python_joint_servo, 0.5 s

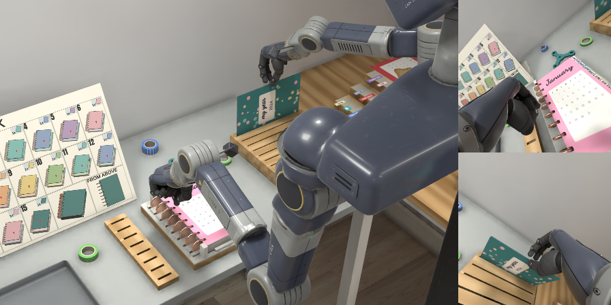R joints 29 76 -96 45 64 -36 30, 735 -251 978, 10 0 -99, 99 -1 10, 3, tips 15 38 124, 24 56 125, 6 56 125, -10 41 66, -21 39 60. L joints -1 15 -3 90 -1 -68 3, 537 176 907, 0 0 -100, -100 0 0, 0, tips 21 -44 80, 17 -48 125, 6 -44 75, -10 -40 66, -22 -38 60. Torso joints 692. Base. Camera -526 851 2049, 62 -48 -62, -59 -81 3
right.servo_j([0.515, 1.334, -1.677, 0.794, 1.117, -0.633, 0.524])
right.gripper.move(0.003)
right.move_thumb(0.015, 0.038, 0.124)
right.move_index(0.024, 0.056, 0.125)
right.move_middle(0.006, 0.056, 0.125)
right.move_ring(-0.010, 0.041, 0.066)
right.move_little(-0.021, 0.039, 0.060)
left.servo_j([-0.011, 0.259, -0.049, 1.579, -0.023, -1.194, 0.060])
left.gripper.move(0.000)
left.move_thumb(0.021, -0.044, 0.080)
left.move_index(0.017, -0.048, 0.125)
left.move_middle(0.006, -0.044, 0.075)
left.move_ring(-0.010, -0.040, 0.066)
left.move_little(-0.022, -0.038, 0.060)
torso.move(0.692)
base.move(0.000, 0.000, 0.000)

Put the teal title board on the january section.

right.servo_j([0.511, 1.301, -1.681, 0.777, 1.090, -0.604, 0.532])
left.move_ring(-0.010, -0.041, 0.066)
left.move_little(-0.022, -0.039, 0.060)
